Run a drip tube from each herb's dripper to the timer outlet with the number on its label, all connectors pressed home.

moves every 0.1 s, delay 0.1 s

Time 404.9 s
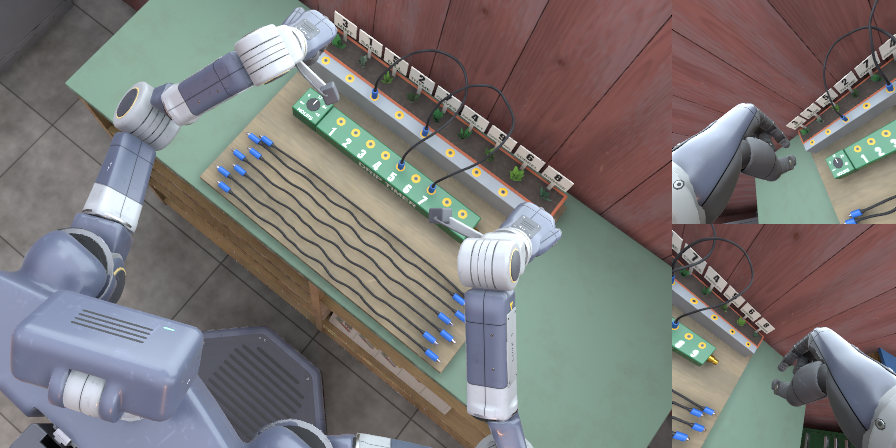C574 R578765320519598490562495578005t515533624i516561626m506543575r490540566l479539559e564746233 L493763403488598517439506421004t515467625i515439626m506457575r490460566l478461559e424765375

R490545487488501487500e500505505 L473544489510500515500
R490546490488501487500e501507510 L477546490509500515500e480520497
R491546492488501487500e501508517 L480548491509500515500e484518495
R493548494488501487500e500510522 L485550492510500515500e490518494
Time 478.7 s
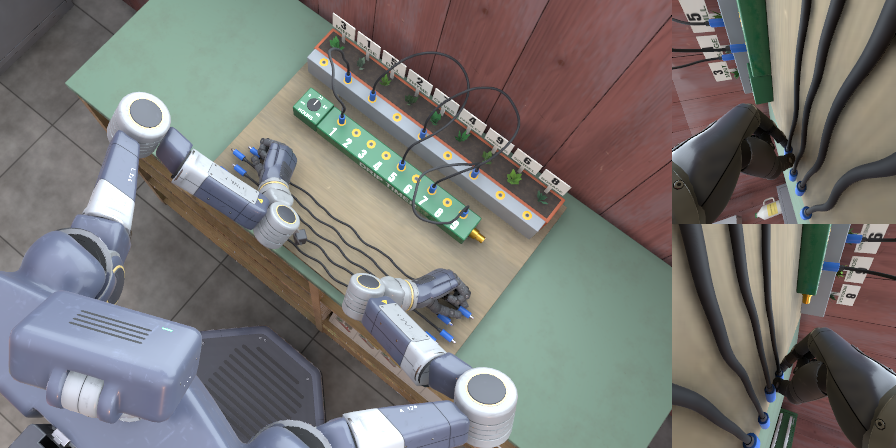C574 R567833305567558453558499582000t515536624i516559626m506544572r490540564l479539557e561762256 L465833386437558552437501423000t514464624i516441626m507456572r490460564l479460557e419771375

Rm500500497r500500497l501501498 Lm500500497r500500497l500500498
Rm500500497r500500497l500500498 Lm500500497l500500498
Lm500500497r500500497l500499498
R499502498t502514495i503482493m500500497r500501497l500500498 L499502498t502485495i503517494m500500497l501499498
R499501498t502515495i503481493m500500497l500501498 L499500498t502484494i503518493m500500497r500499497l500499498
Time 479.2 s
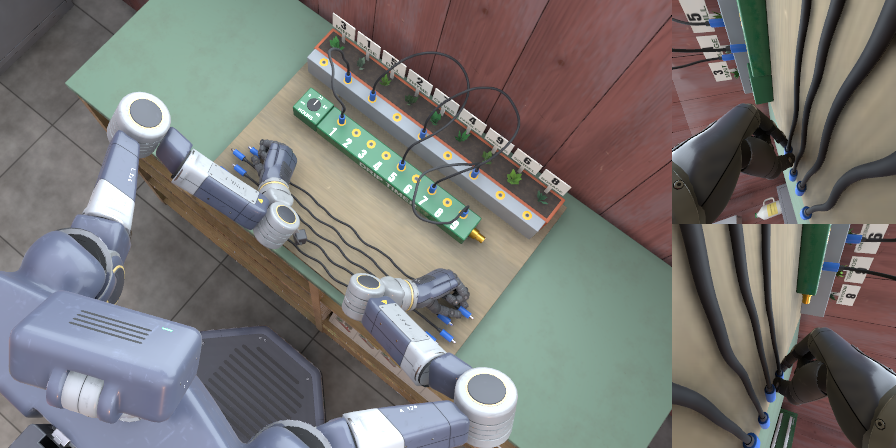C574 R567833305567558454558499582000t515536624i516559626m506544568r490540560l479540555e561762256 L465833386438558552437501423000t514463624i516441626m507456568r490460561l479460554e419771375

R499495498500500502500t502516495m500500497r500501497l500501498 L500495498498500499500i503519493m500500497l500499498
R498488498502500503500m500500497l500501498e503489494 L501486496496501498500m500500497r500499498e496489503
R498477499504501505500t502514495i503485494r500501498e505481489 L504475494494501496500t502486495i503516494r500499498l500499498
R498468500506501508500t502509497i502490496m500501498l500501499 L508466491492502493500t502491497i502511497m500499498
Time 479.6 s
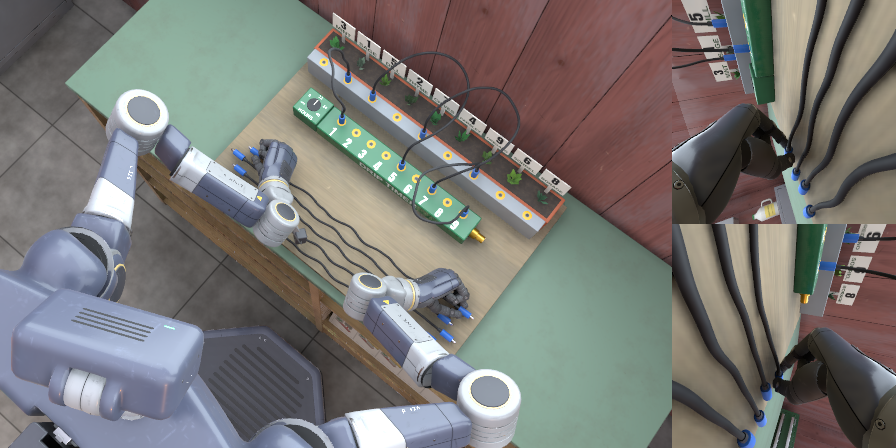C574 R567831305565560454558500582000t515535624i516557626m506544565r490541557l479541552e562760255 L466831385438561550436499423000t514464624i516442626m507456565r490459558l478459552e417769375

R497461501508501511500t501508498i501492497r499502499 L511459490489503490500t501492498i501509498r500499499
R497456502511501513500r499501500 L514455488487503489500r499498500
R498455502512501514500e503478464 L515453488486503488500t501492498i501509497l500500501e487485502
R499455502511501514500e500480466 L516453488486503488500m500500501e491486501
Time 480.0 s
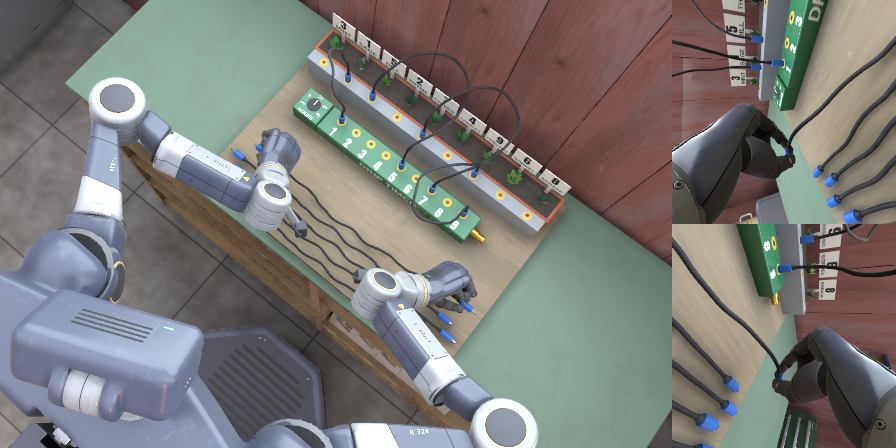C574 R565815306554575462559499581002t515535624i516558626m506545563r490543556l478542551e564751243 L471814380450576541433496426001t515464625i516441626m507455563r490458556l478458551e411763377

R500455504511502514500e499486470 L517454489486503488500t502490497i502511496e494490501
R501456506511502514500e498492474 L519455491486503488500i502509497e497493501
R503456509512501514500e497495479 L521455493486503488500e503494500
R504457510512501514500e498497484 L522457493486503488500t501491497i501508497e508495501
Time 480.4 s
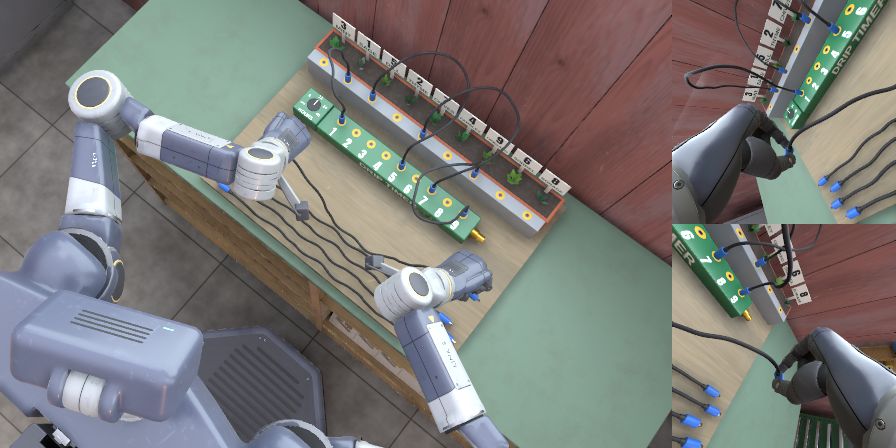C574 R565796309535590475561498579002t515535625i516558626m506545563r490543556l478542551e564744229 L480794375467591525428493431001t515465625i516442626m507455564r489457557l478458551e408757378

R504457511511501514500e498498490 L523457492486503488500e509495499
R504458511511501514500m500500501e499500495 L523458492486503487500i501509497e512494499
R505459512512502514500e500501498 L524459493486503487500e514495500
R506461513512502514500e501502503 L526462494486503488500e518496500
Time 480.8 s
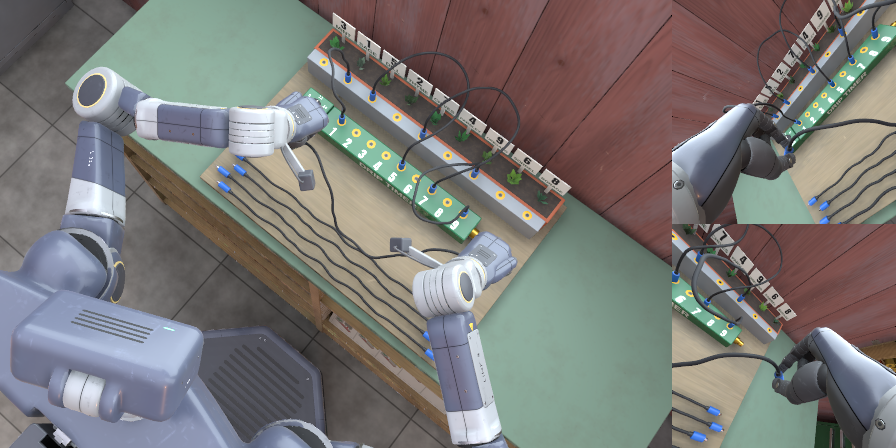C574 R566777315514599491563498578002t515534625i516558626m506545563r490543556l478542551e563743223 L491775371486599505424493436001t515464624i516441626m507455564r489457557l478458551e411755378

R508465517511501514500e502503509 L531467496486503488500e521497499
R511470522511501514500e502503513 L535472497486502488500e522499497
R514475527512502513500 L539477498486503487500i501510497e524502496
R515478531512502513500 L542481499486503487500
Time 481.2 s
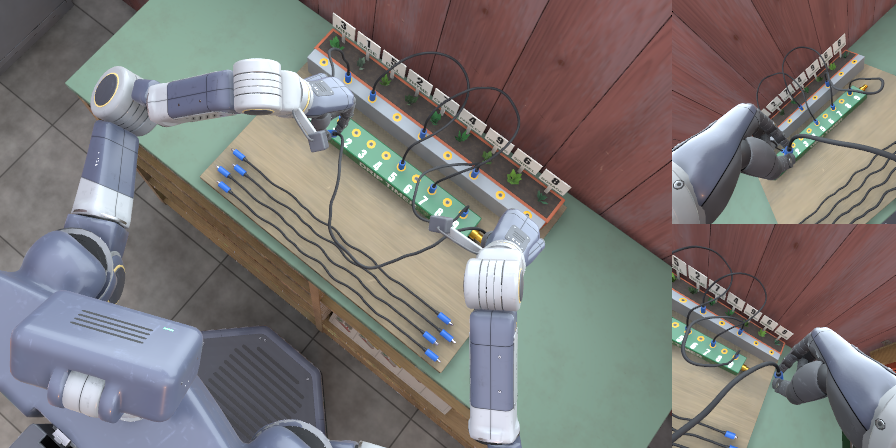C574 R569762323492599509565498576002t515534625i516558626m506545564r490543556l478542551e563743226 L506760368504599484420493441001t515464624i516441626m507455564r489457557l478458551e420753377

R516483532511501513500 L543486500487503488500t502491497
R518487533511501513500t502510497 L543489501487503488500t502489496i502511496m500500499r500500499
R520491535511501512500t501509497m500500499 L542495503488502489500t502487496i502513496
R520499535509502511500t502510497 L541505506490502491500t502485495i503514495
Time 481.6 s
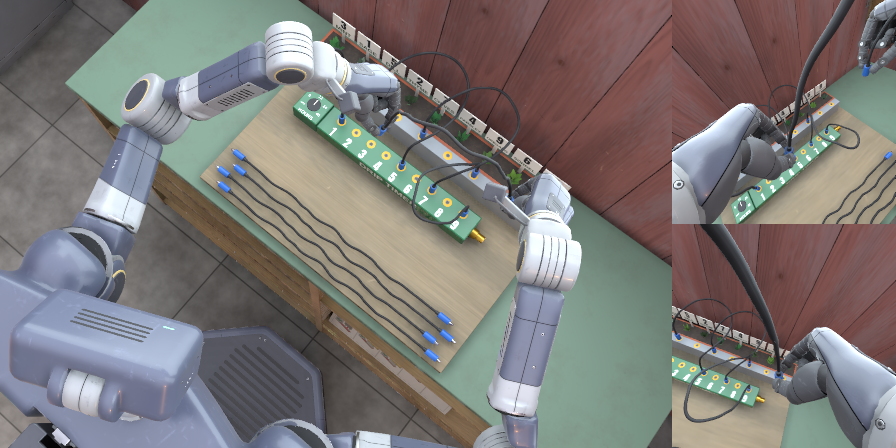C574 R576753338472593526567499574002t515535625i516558626m506545564r490543556l478542551e564746237 L526753368520591463416496446001t515464624i516442626m507455564r489457557l478458551e432755374

R520510534508502509500t502511497i502489497 L536517509493501493500t502484495i503516494l501500499
R520520531506501506500t502513496i502488496 L529529510495500494500t502482494i503518493
R516530525505501504500t502514495i503486495 L520540508497500496500e505522495
R510538517503501502500t502516495i503484494e497520510 L510547505498500498500
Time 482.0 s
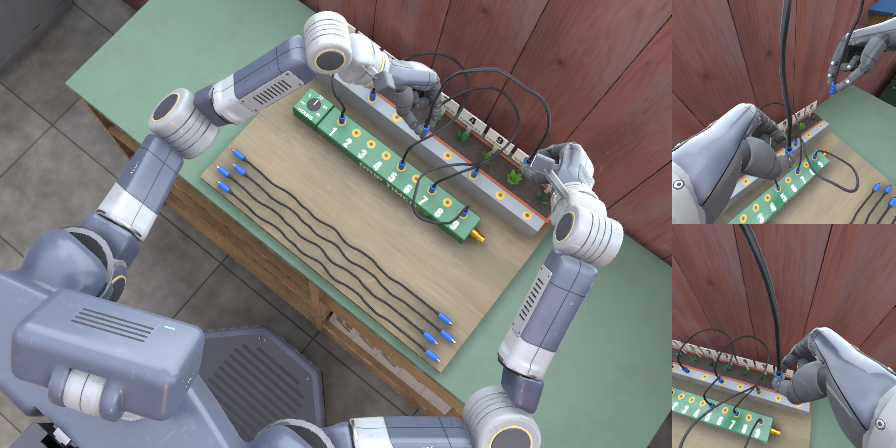C574 R586757354460584537568501573001t515535624i516558626m506545563r490543556l478542551e563751251 L543760371528583451414499449001t515464624i517442626m507455563r490457556l478458551e441761370

R505544509502501501500t502517494i503483493e498524502 L503550502
R501548503e498529499 L500552499t502485495i502515494
R499551499t501512496i500488495r500501499e497530495 L498554499501500499500t501490497i501510497
R499551499t501508498i500492498 L498553499t501492498i501508498
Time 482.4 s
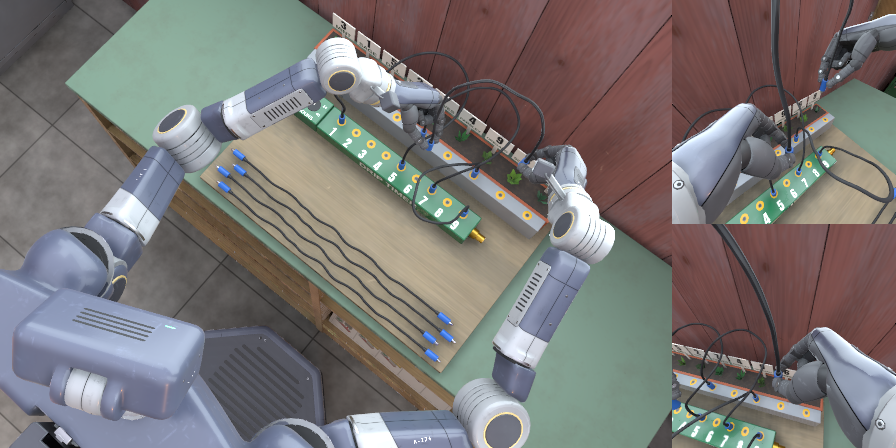C574 R589776360457581540568500573001t515536624i517557626m506545563r490543556l478542551e562762252 L547782372529581450414499449000t515464624i516442626m507455563r490457556l478458551e439774368

R498548499 L498551500l500500501
R499544499r500500501 L498547500
R499536499i501491497 L498538500m500500501
R498528500 L499529499t501489497i502512496
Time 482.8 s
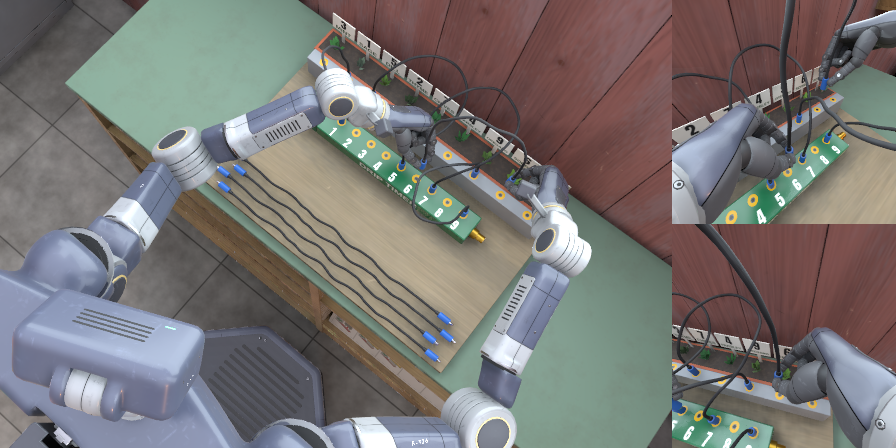C574 R589798359458581540569500573001t515535625i516558626m506545563r490543556l478542551e560775250 L547805373530581450414500449001t515464625i516441626m507455563r490457556l478458551e436786364

R498518499e498506502 L499520499t501487496i502514495
R498511499 L498513499t502485495i503515494m499500500
R499504499 L498506499t502483495i503517494
R499501500 Lt502482493i503518493
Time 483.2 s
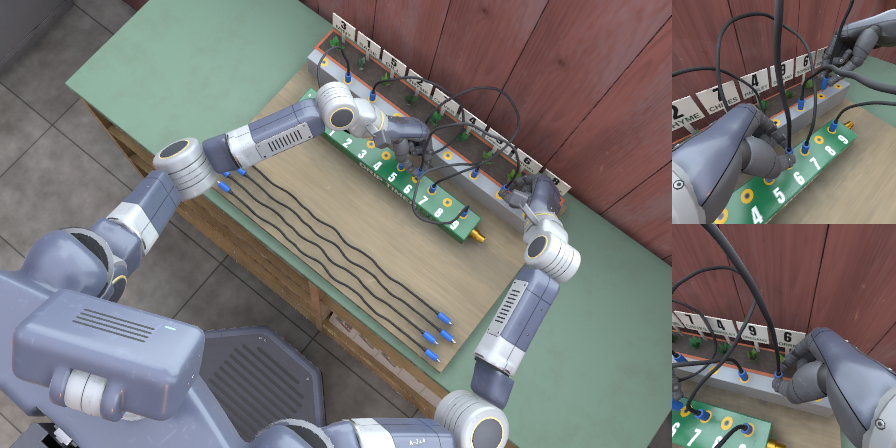C574 R589808359458581540569500573002t515535625i516558626m506545563r490543557l478542551e558779249 L547815372530581450414500449001t515464625i516442626m507455563r490457556l478458551e435791362

Lt502481493i503519493
hold
hold
hold
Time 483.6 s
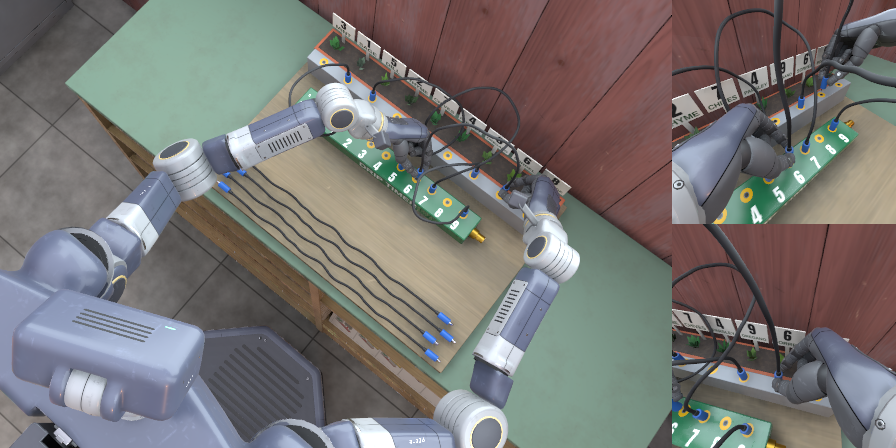C574 R589808359458581540569500573002t515535625i516558626m506545563r490543557l478542551e558779250 L547815372530582450414500449000t515464624i516442626m506455563r490457556l478458551e435791361

Lt502484495i502517494
R498498499 Lt502489497i501512496l500500499
Lt502491497i501510496
Lt501490497l501500500
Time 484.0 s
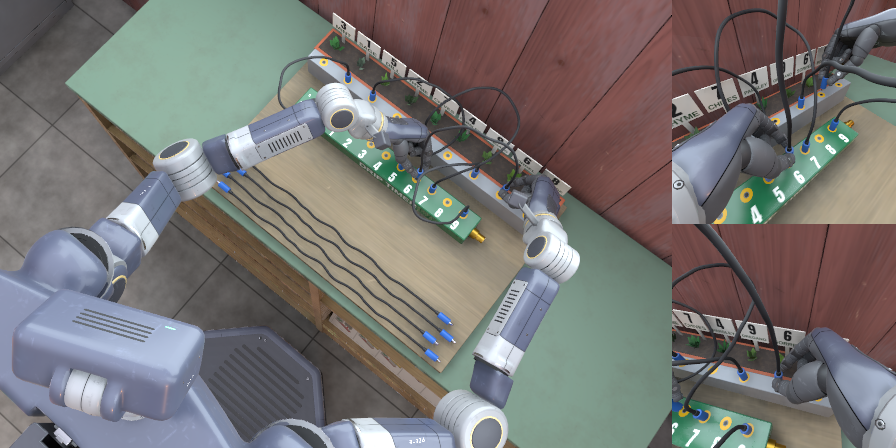C574 R589808359458581540569500573002t515535625i516558626m506545563r490543557l478542551e558779250 L547815372530582450414500449001t514464625i516442626m506455563r490457556l478458551e435791361

hold
R498499500
hold
hold
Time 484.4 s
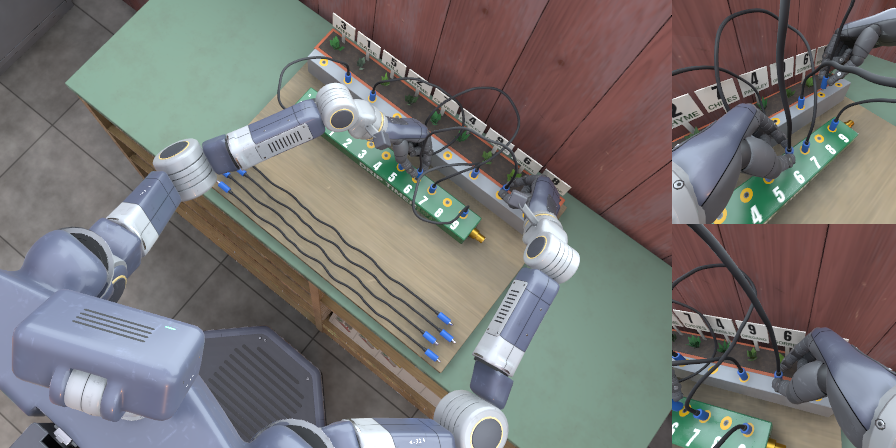C574 R589808359458581540569500573002t515535625i516558626m506545563r490543557l478542551e558779250 L547815372530582450414500449001t514464625i516442626m506455563r490457556l478458551e435791361

hold
hold
R498502499499499497500 L498503500501500504500
R498505499498499495500 L498506500503500507500
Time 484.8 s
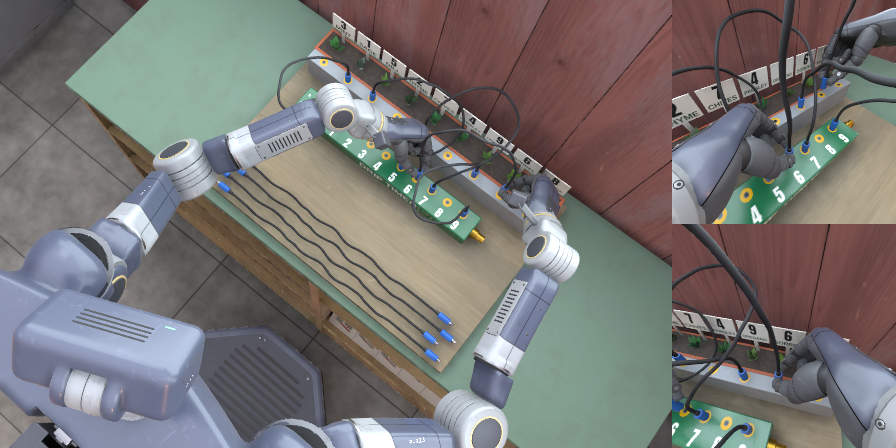C574 R589808359458582540569500573002t515535625i516558626m506545563r490543557l478542551e558779250 L546815372529582450414499449001t514464625i516442626m506455563r490457556l478458551e435791361

R498505499 L499506499502500505500
R499505499 L499505499
R499504500500501499500 L498505500
R499503500 L498505500
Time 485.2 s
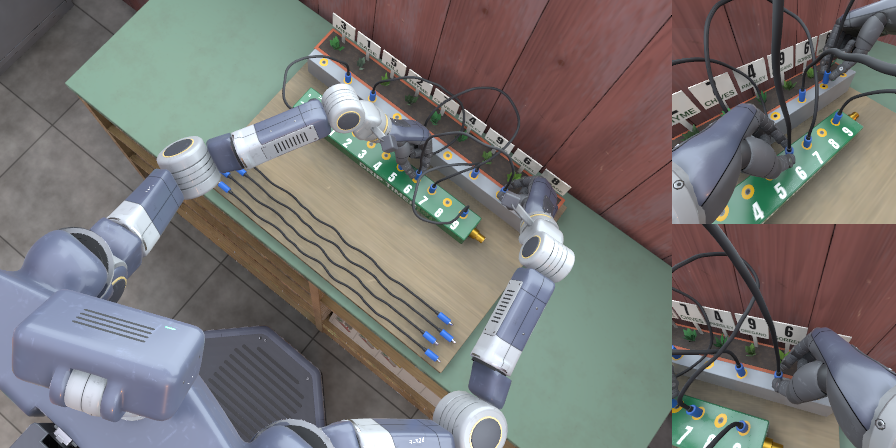C574 R589811359461584538568498573002t515535625i516558626m506545563r490543557l478542551e558780249 L546818373523585452414495449001t514464625i516442626m506455563r490457556l478458551e437789362

R499503499500500500500 L498504499t502488496i502512496e500499501
R499504499 L499504499t502486496i502514496
Rt500511497i501491497 L499504500t502484495i502516495
Rt500512496i502489496r500500499 Lt502483494i502517494
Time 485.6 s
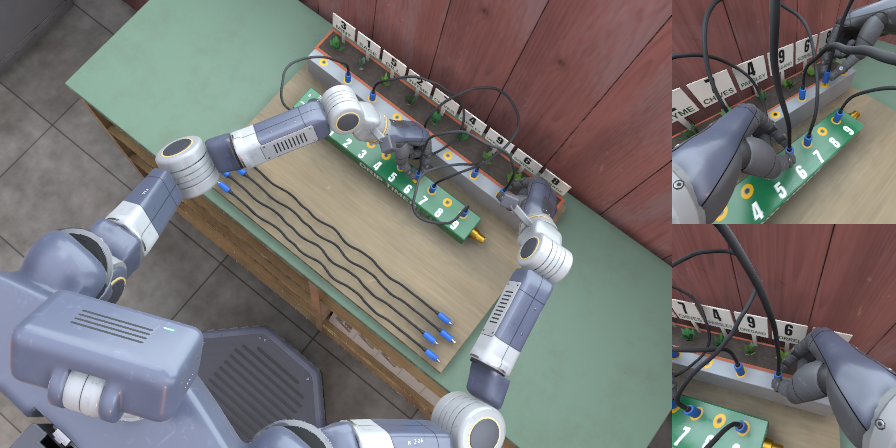C574 R589812359462584539568498573002t516535625i516558626m506545563r490543557l478542551e558781249 L546819373524585452414495449001t515464625i517442626m506455563r490457556l478458551e437789362

Rt500514495i502487495 Lt502481493i503519492
Rt500515494i502485494 Lt502480493
Rt500517494i503484494 Li503519492
hold
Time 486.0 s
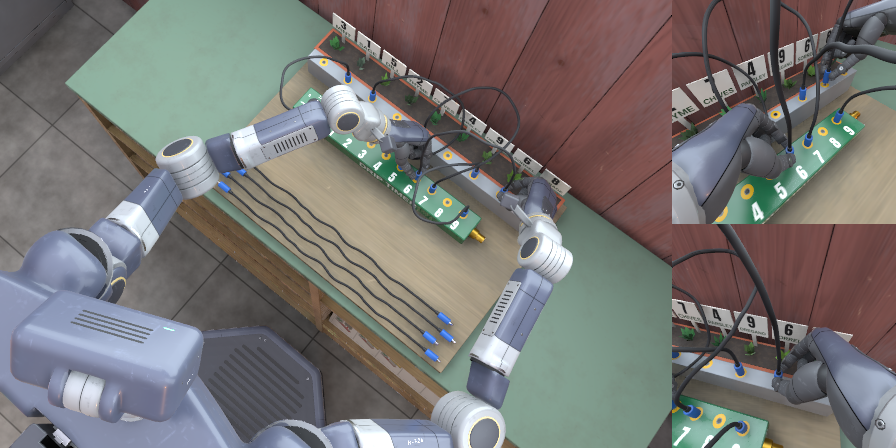C574 R589812359462584539568498573001t516535624i516557626m506545563r490543556l478542551e558781249 L546819373524584452414495449001t515464625i517443626m506455563r490457556l478458551e437789362

Rt500517494i503483494
hold
hold
hold
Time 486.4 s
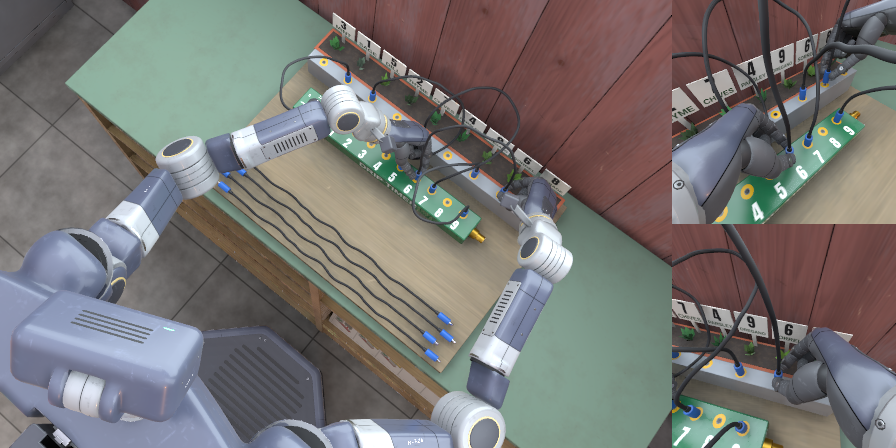C574 R589812359462584539568498573001t516536624i516558626m506545563r490543556l478542551e558781249 L546819373524584452414495449001t515464625i516443626m506455563r490457556l478458551e437789362

R499504500 L498504499
R499505500t501525490i504475489 L498506499t503473488i505526488
R498507499t502528487i505472486 L498508500t504469486i506530485
R499508499t502529487i505471485 L498509500
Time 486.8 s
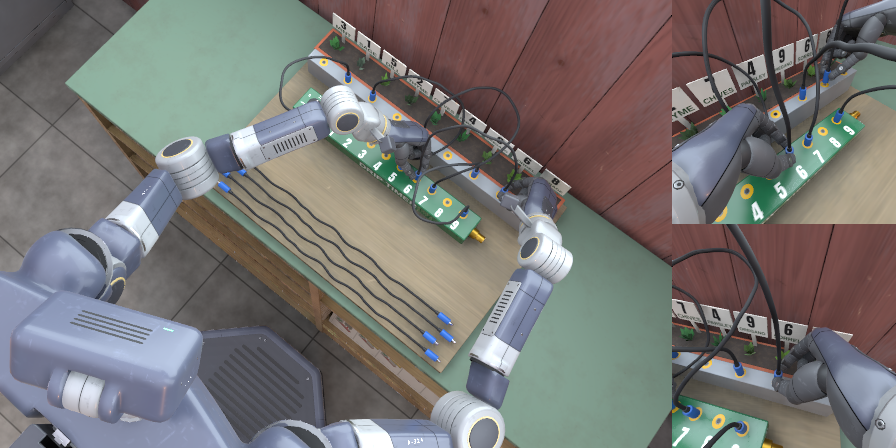C574 R589812359462584539568497573000t516536624i517557626m506545563r490543556l478542551e558781250 L546819373524584452414496449000t515464625i516443626m506455563r490457556l478458551e437789362

R499510500 L498510499
R499511500 L499511499
hold
hold
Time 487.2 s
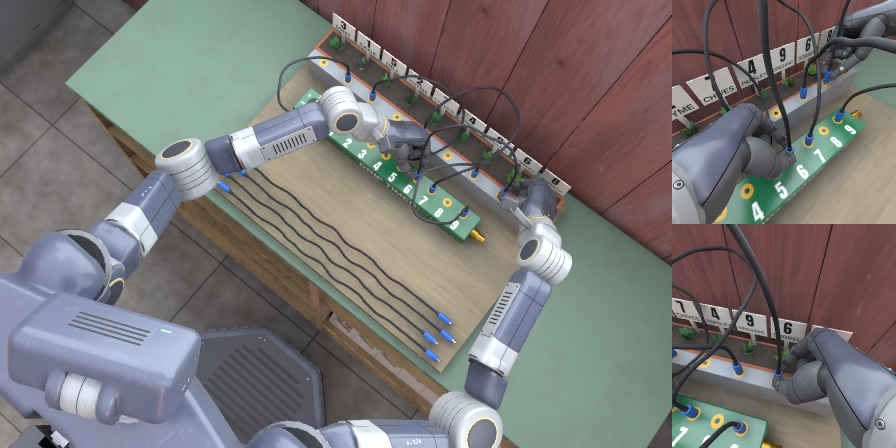C574 R589813359462584540569497573000t516536624i517557626m506545563r490543556l478542551e557781250 L546820373525584452414496449000t516464625i516443626m506455563r490457556l478458551e437789361

R498506501 L499507499
R497504501 L499505498
R497502501 L499503498
R497500500 L498501498
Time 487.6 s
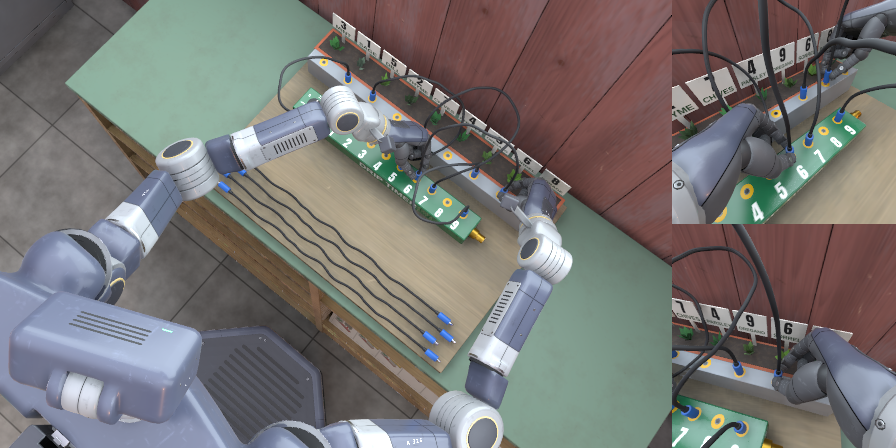C574 R589813359462584539569497573000t516536624i517557626m506545563r490543556l478542551e557781250 L546820373524584452414496449000t516464625i516443626m506455563r490457556l478458551e437789362

L498501498
hold
hold
hold
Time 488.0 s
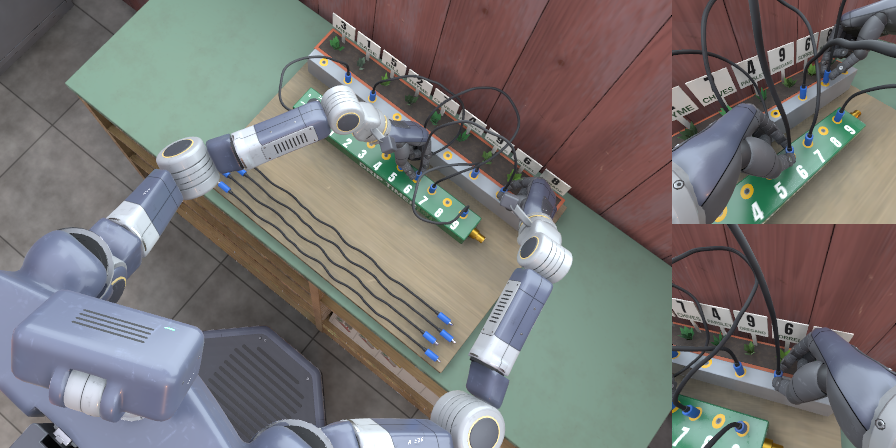C574 R589812359462584538568498573000t516536624i516557626m506545563r490543556l478542551e557781250 L546820373524585452414495449000t515464625i516443626m506455563r490457556l478458551e437789362

hold
hold
L499499500
hold
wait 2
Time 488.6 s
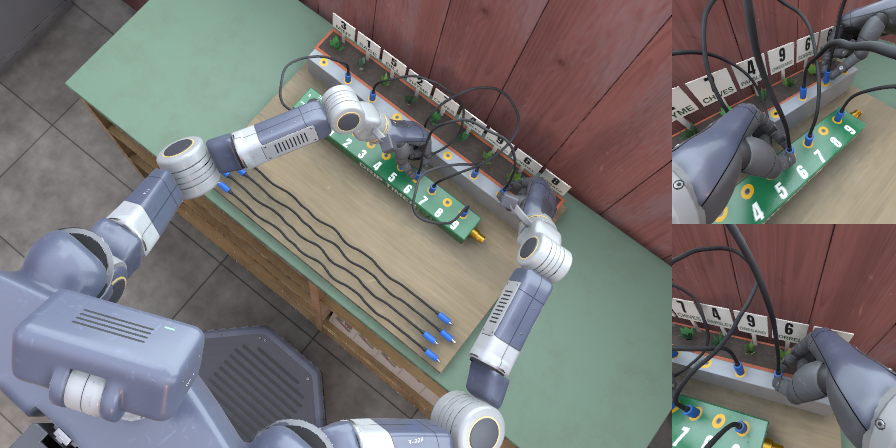C574 R589812359462584538568498573000t516536624i516557626m506545563r490543556l478542551e557781250 L546820373523585452414495449000t515464625i516443626m506455563r490457556l478458551e437789362

Rt502524490i504476489
Rt500509497i501491497 Lt502476490i504524489m500500502r500501501l500501501
Rt500499500i500501500 Lt501490496i501509496m500501504r500500504l501503503
Rt500498500i500502500 Lt500502499i499498499m500503508r500502505l501502507
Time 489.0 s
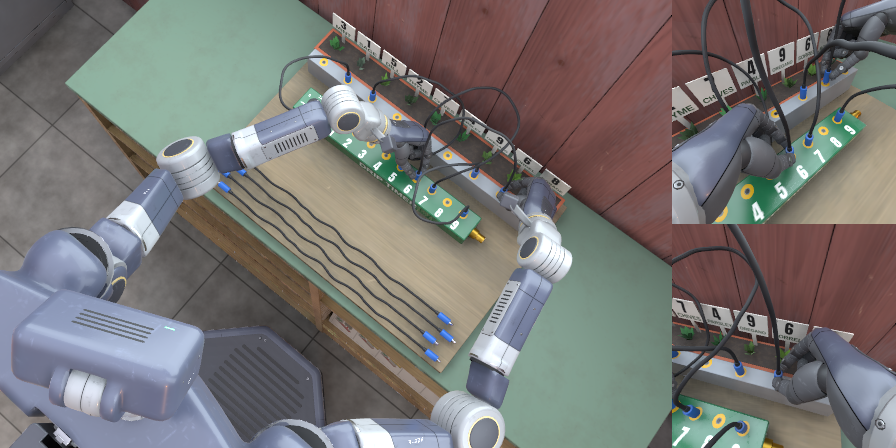C574 R589812359462584538568498573001t516536624i516558626m506545563r490543556l478542551e557781250 L546820373524585452414495449000t515464625i517443626m506455563r490457557l478459551e437789362

Rt500497500i500503500 Lt500504500i499496500m500501507r500502508l500501505
Lt500504500i499496500m500500506l500500503
Rt500498500 L498500499t501503500m500500505r500501504l500500502
Rt500499500m500500502r500499502l500499501 Lt501501500i500499500m500500505
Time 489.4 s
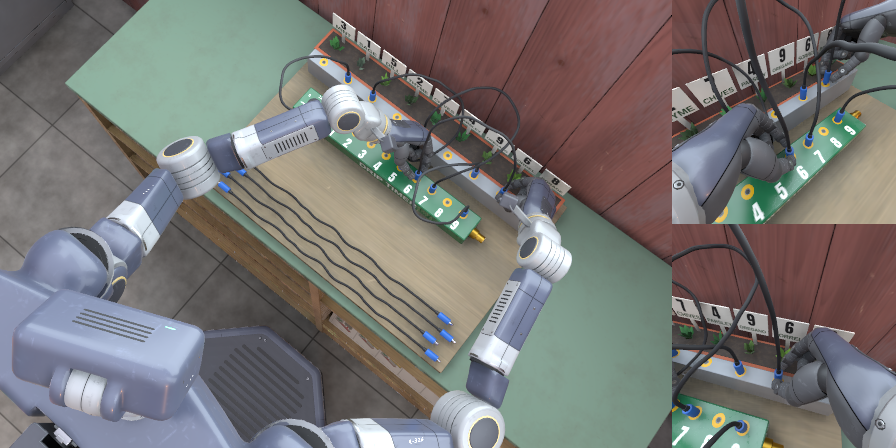C574 R589813359462584538568498573005t515533624i516561626m506545563r490543556l478542551e557781250 L546820373524585452414495449006t515468624i515438626m506456570r490460565l478460557e437789362

R498498499m500498506r500500504l501497503 L498500499500500499500i500501500m500500506l500500502
R497492499502500498500m500499504r500499503l500499504 L498496497503500495500t500499500i500501500m500500507
R496487500505500495500m500499507r500498506l500499503 L497491496506500491500l501500501
R495489500504500496500l500500502 L497492496504500493500
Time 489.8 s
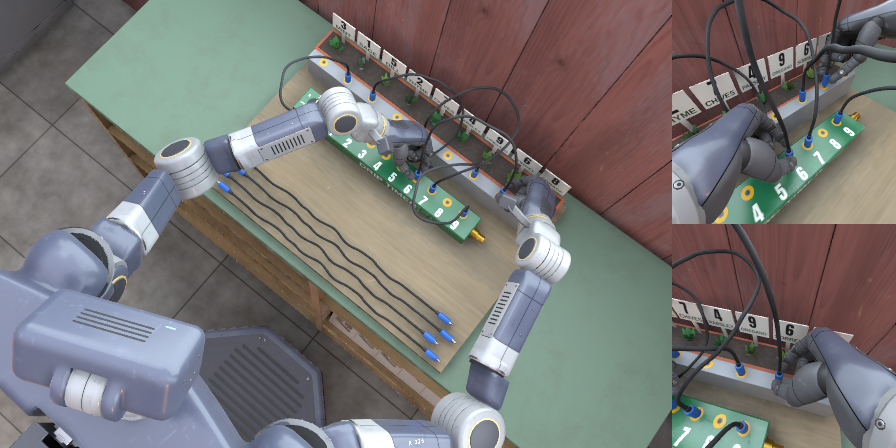C574 R588811359464584540568495573005t515532624i516562626m506544568r490542560l478540554e557781249 L546818373528585455414501449006t515468624i515439626m506456576r490460566l478461559e436790362

Ri499500499m500500505r500499505l501500502
Rr500500502 Lm499500502
Rm500500502r500500502l500500502
Rl500500502 Lm499501501
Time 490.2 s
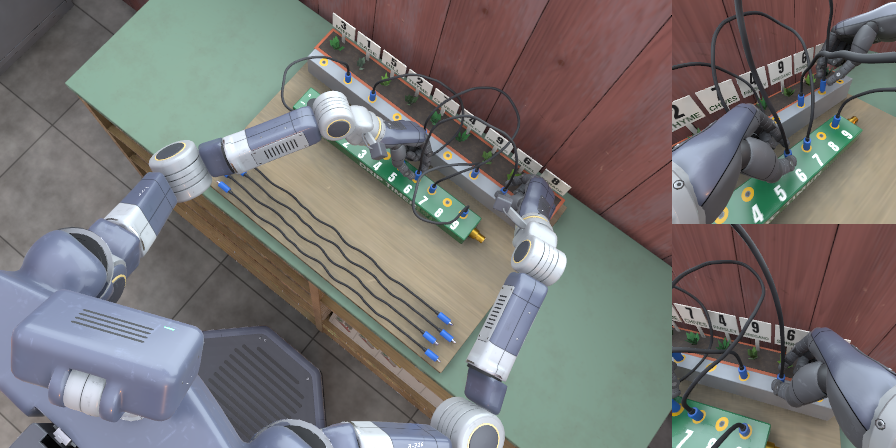C574 R588809360465584542568492573005t515532624i515561625m507544573r490540565l479540556e557782247 L546817372531585457414505449006t515468624i515439626m506456578r490460566l479461559e433792361

Lm500500499
R499499499l500500502 L499500499501500499500
R501499500 L499500500501500498500m500500498
R502499501 L499500501501500498500
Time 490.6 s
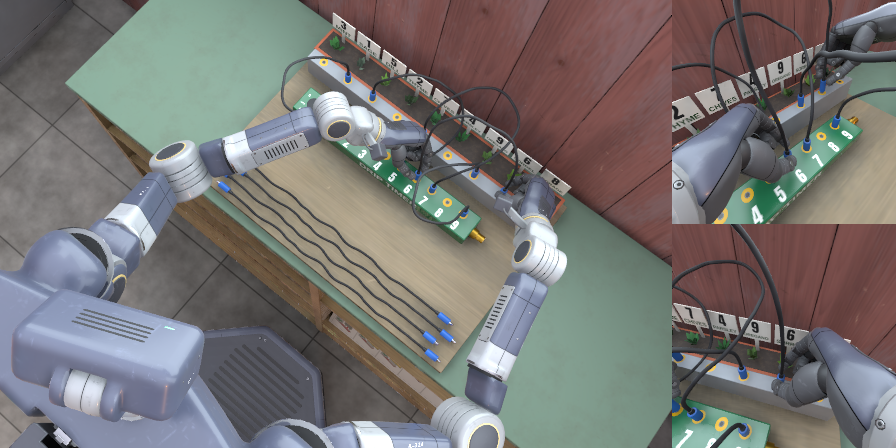C574 R588809360465584542568492573005t515532624i515562625m507543574r490540566l478540559e557782247 L546817372532585457414507449006t515468624i515439625m506456577r490460566l479461559e433793361

Rl501500501 Lm500501498
Lm500501498
Rt499502500i500498500 Lt500497500i501503500
Rt500504500i501497500 Lt500495500i501505500
Ri501496500
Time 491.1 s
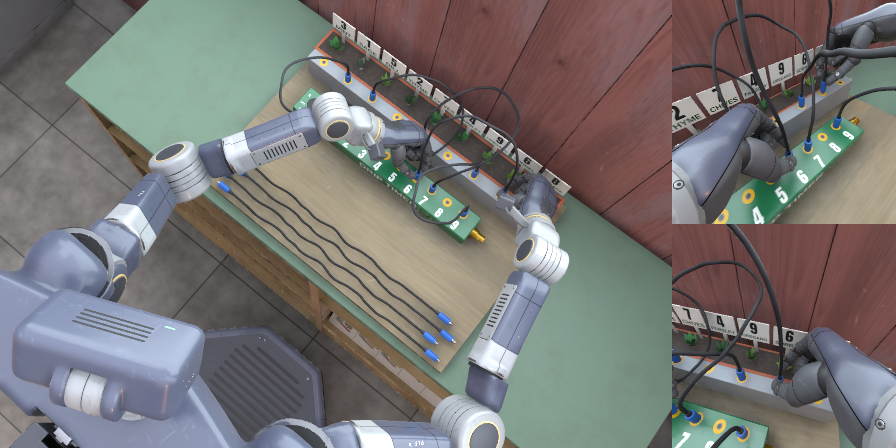C574 R589809360465584542568492573005t515532624i515561625m507543574r490540566l479539560e557782248 L546817373533585458414508449004t515467624i516440625m506456575r490460566l479461559e433793361

R499499500t500504500i500496500 Lt500496500i500505500
Rt500504500i500496500 Lt500496500i500505500
Ri500496500 Lt500497499i500503499
Rt500499500i500498500 Lt500492498i501509497m500500498r500500498l500500498
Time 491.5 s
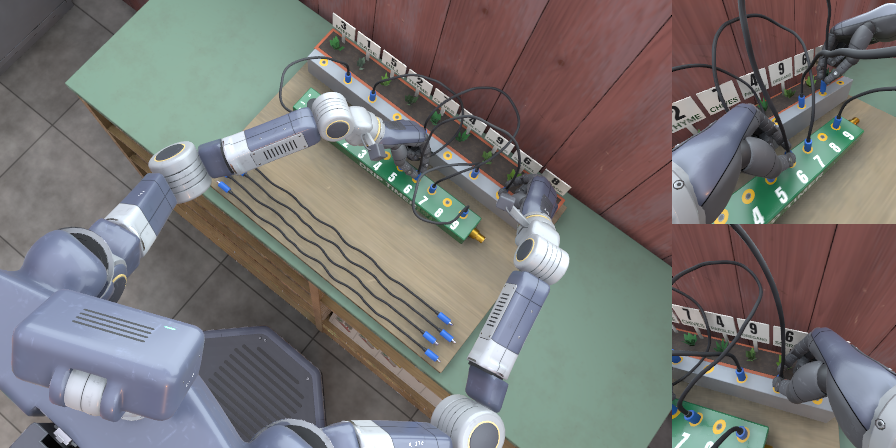C574 R589809360465584542568492573000t515537624i516557625m507543574r490540566l479539560e557782248 L546817373533585458414508449000t515463625i516444626m506457574r490460566l479461559e433793361

Rt500505499i501495499l500500499 L499500499t501489497i502511496m501500497r500500497
Rt501509497i502491497m500500497r500500497l500500497 Lm501500497l501500497
R498500499 L499500499m500500497r500500497
R498501499t500509497i501491497m500500497r500500497 L499501499m500500497r500500497l501499498
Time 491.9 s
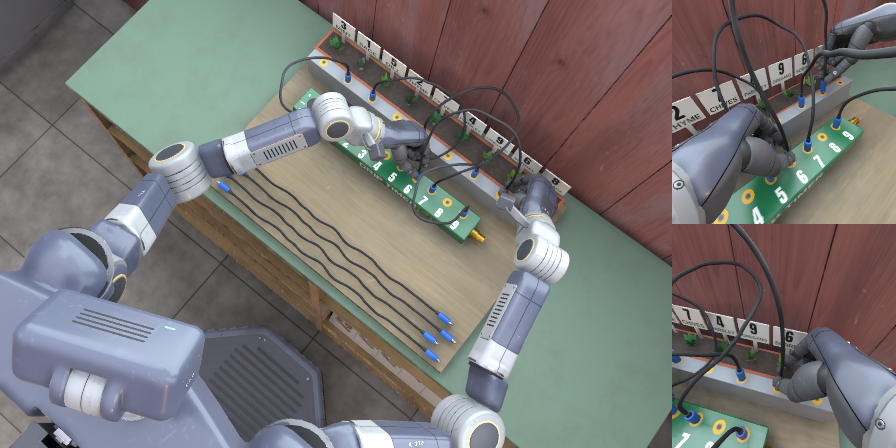C574 R589809360465584542568492573000t515537624i516556626m507543573r490540565l479540559e557782248 L546817372533585458414508449000t515462625i516445626m506456572r490460563l479460557e433793361

R499503499m500500497r500500497l501500498 L498503498i502512496m500500497l500500498
R499505499t500509497m500500497l501501498 L498505498t501489496m500500497r500500497l500500498
R499507498t501511497i502490497m500500497r500500497l501501498 L498507498t500488496i502514495m500500497l500500498
R499509498i502489496m500500497r500500497l500500498 L498509499m500500497r500499497l500499498
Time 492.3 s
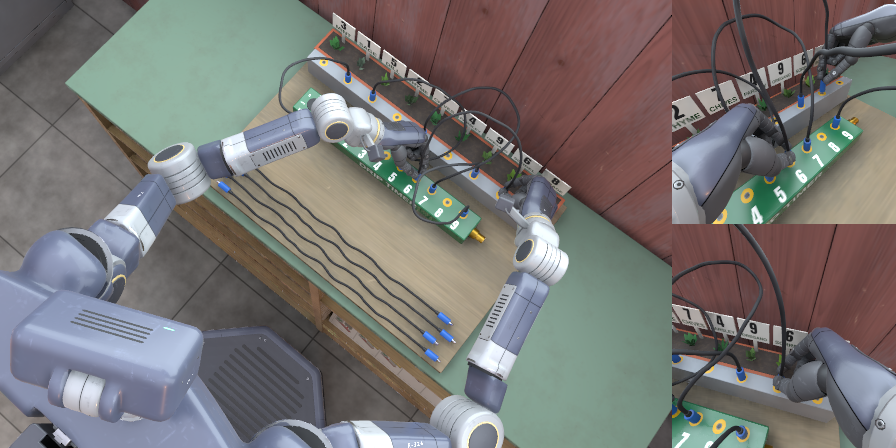C574 R589809360466584543568491573000t515538624i516555626m507544569r490540561l479540556e557782248 L546817372533584458414508449000t516462625i516445626m506456569r490460561l479460555e432794361

R499509499t501511497m500500497l500500498 Lt500488496m500500497l500499498
Rt500511496i501488495m500500497r500501497l500500498 Lm500500497r500499498l500499498
Rm500500497l500501498
Lm500499497r500499499l500499499
